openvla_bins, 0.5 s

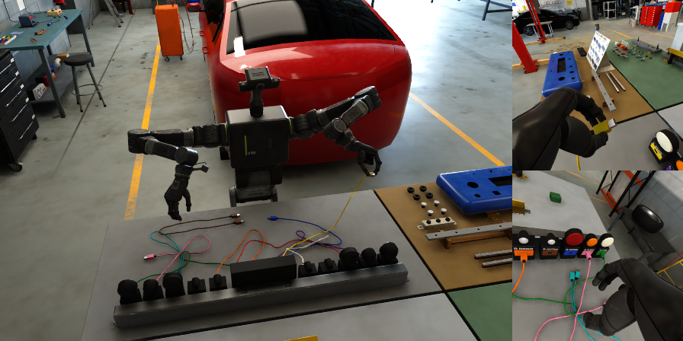R -285 167 1536, 14 87 47, -52 47 -71, 44, tips 15 17 124, 23 76 125, 7 76 126, -10 41 66, -21 39 60. L 453 8 1544, 21 98 3, -98 21 -7, 12, tips 15 -33 124, 24 -60 125, 6 -61 125, -10 -43 56, -22 -42 51. Base. Camera 1191, -3 -84 -55

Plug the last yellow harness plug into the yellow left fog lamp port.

127 128 128 128 128 128 118 128 128 128 128 128 128 128 128 128 128 128 128 128 128 128 128 132 128 130 128 128 0 128 128 128 128 128 128 128 128 128 128 128 128 128 128 128 128 128 128
